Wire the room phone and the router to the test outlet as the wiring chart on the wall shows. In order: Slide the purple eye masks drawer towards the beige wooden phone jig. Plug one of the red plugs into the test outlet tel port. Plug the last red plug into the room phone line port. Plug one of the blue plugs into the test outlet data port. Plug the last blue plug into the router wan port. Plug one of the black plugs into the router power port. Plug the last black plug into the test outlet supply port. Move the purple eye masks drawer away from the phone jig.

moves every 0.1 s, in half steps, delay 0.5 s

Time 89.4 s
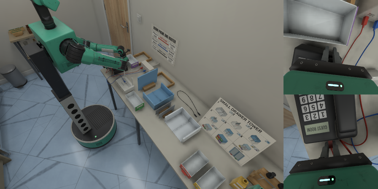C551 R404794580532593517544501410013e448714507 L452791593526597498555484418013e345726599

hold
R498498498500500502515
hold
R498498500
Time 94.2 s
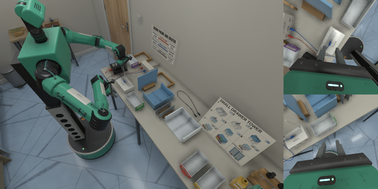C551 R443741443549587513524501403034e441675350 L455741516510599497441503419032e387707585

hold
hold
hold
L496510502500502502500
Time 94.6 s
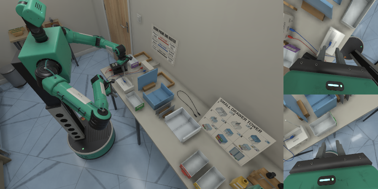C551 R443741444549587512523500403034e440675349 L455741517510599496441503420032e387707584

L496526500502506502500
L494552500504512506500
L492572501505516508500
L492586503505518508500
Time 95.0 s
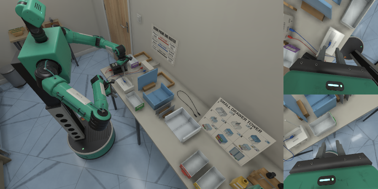C551 R443741444549587512523500403034e440675349 L455741517510599496441503420032e387707584

L492590503503516508500
L494580502502512506500
L496560500502506502500
L496540500
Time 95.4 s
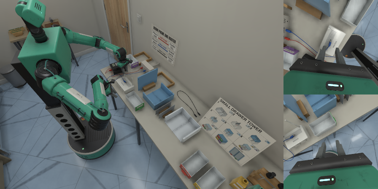C551 R443741444549587512523500403034e440675349 L455750517506600498436502424032e387708584

L496524500
L498510502
hold
hold
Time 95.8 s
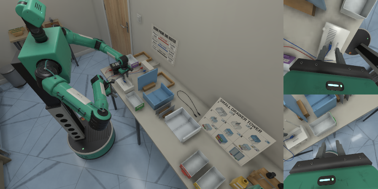C551 R443741444549587512523500403034e440675349 L454768517500600500428500431032e385712581

L498498500
hold
hold
L498510500500500500484
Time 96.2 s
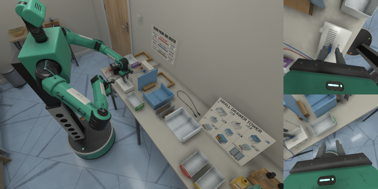C551 R443741444549587512524500403034e440675349 L454773517500600500428500431032e385714580

L498524500
L498538500
L500546500
L498542500
L498530500
L498520500
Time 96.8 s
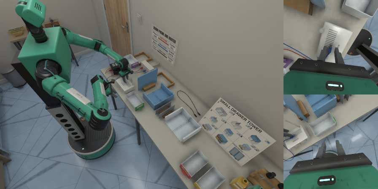C551 R443741444549587512524500403034e440675349 L454775517500600500428500431016e385714580

L498514500
hold
L498500500
hold
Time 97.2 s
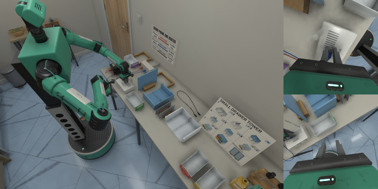C551 R443741444548587512523500403034e440675349 L454784517500600500428500431016e384717577

hold
hold
hold
L496500502500502500484
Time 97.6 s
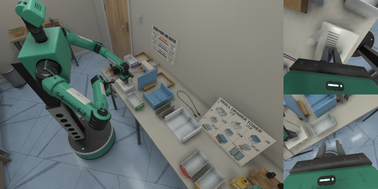C551 R443741444549587512524500403034e440675349 L454786517500600500428500431016e383718577

hold
L498500502500500500500
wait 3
R499500510504500500500 L498488500
R501504520510498501500 L498472498498496500500e498500502
R504508534520498501500 L501450490488486497500
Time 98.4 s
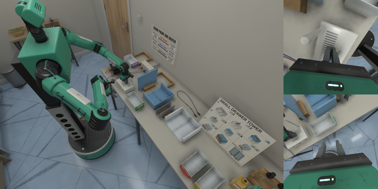C551 R443741444549587512523500403034e440675349 L454786517500600500427500432007e383718577

R505510546530496504500 L499440482480474497500
R506514559538494508500 L502444472470460498500
R508518565539494515500e489514489 L504458464462450500500
R510520569539494521500e494512498 L505470460456446503500
R511520573537492524500e500514506 L507478460453446507500
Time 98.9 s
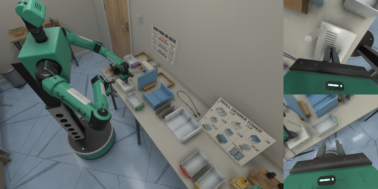C551 R444742446548586515524504403034e440676349 L454784517500600499428499431007e383718577

R511522577534492526500e509516521 L507482460453448509500
R511526579530494526500e518516535 L505486458453450513500
R511530579523494523500 L505488460453454517500
R509534573517496519500 L504490462455458519500
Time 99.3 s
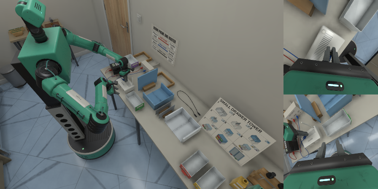C551 R446745458542582538526530408034e438680347 L455772511504598479450484415007e378720579

R508534561511498513500 L504492466461466520500
R505530546506498506500 L502492472469476516500
R502520528 L501494482479484511500
R499514516 L499496488488490505500
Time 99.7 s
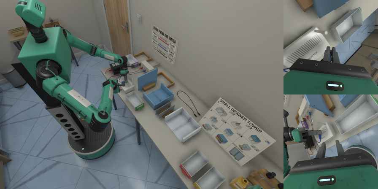C551 R449751474524576560522556420034e439683351 L456769502511585449489450414007e369728576

R497506508502500500500 L498496494494496502500
L498498498
hold
hold
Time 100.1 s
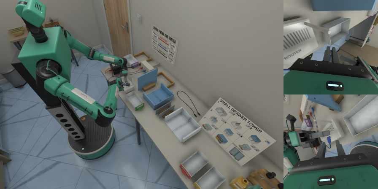C551 R451758488514573567518565426034e443689362 L457767495516569430518428433007e363734571

L498498500
hold
R498498500
hold
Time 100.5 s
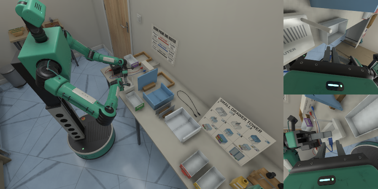C551 R451760490514572568518566427034e443691364 L458766493518565426523424439007e362735569

R498500502e507492508
R497510510
R499518518
R497520520
R499516516
R495508510
hold
